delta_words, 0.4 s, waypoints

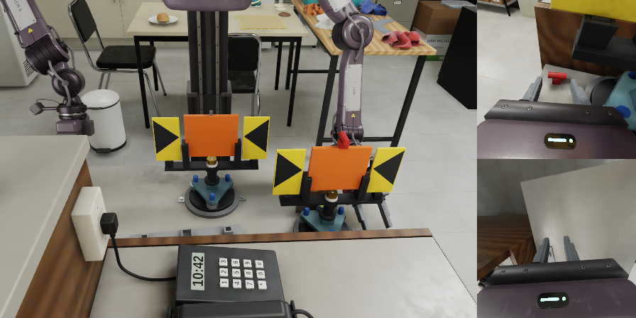R -397 593 787, 2 94 -34, -6 34 94, 28. L 393 730 727, 21 50 -84, -97 0 -24, 56. Base. Camera 764, 2 58 81, 100 -3 0

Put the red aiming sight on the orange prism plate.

R away 1 L right 6 down 8 near 25 tipaway 0 B500500500
